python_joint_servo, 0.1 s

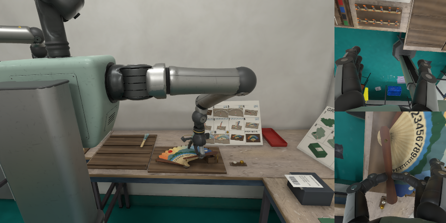R joints 83 83 -114 112 -58 -13 96, 371 -451 59, 5 1 -100, 94 33 5, 8, tips 0 -15 129, 23 90 139, 0 11 131, -23 89 139. L joints 161 55 -143 119 -84 35 -132, 418 358 416, -1 0 -100, 0 -100 0, 126, tips 0 76 145, 23 -74 147, 0 -74 147, -23 -74 147. Torso joints 824. Base. Camera -510 -392 632, 94 11 -33, 10 -99 -5
right.servo_j([1.447, 1.450, -1.985, 1.960, -1.018, -0.221, 1.684])
right.gripper.move(0.008)
right.move_thumb(0.000, -0.015, 0.129)
right.move_index(0.023, 0.090, 0.139)
right.move_middle(0.000, 0.011, 0.131)
right.move_ring(-0.023, 0.089, 0.139)
left.servo_j([2.803, 0.957, -2.499, 2.080, -1.458, 0.613, -2.299])
left.gripper.move(0.126)
left.move_thumb(0.000, 0.076, 0.145)
left.move_index(0.023, -0.074, 0.147)
left.move_middle(0.000, -0.074, 0.147)
left.move_ring(-0.023, -0.074, 0.147)
torso.move(0.824)
base.move(0.000, 0.000, 0.000)

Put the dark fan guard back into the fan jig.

right.servo_j([1.447, 1.442, -1.983, 1.960, -1.021, -0.221, 1.692])
right.gripper.move(0.000)
right.move_thumb(0.000, -0.012, 0.128)
right.move_index(0.023, 0.089, 0.139)
right.move_middle(0.000, 0.006, 0.129)
right.move_ring(-0.023, 0.090, 0.139)
